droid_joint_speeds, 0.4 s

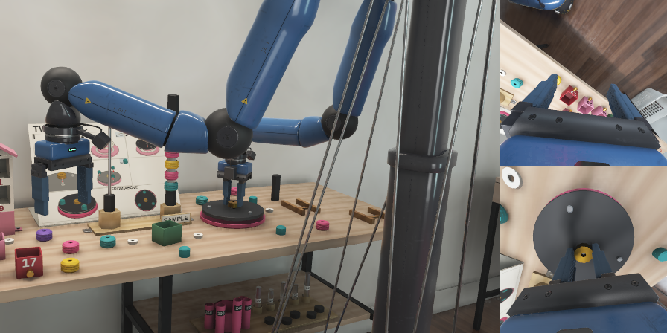R joints -1 6 81 0 -86 -98, 468 -208 815, 0 0 -100, -99 -16 0, 33. L joints 33 15 95 0 -110 -33, 448 454 960, 0 0 -100, 0 100 0, 94. Torso joints 789. Base. Camera -376 1167 1273, 49 -85 -21, -86 -51 6

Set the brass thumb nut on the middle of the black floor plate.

[0.00, 0.00, 0.00, 0.00, 0.00, 2.21, 1.00, 0.00, 0.00, 0.00, 0.00, 0.00, 0.00, 0.00, 0.000, 0.000, 0.000, 0.000]
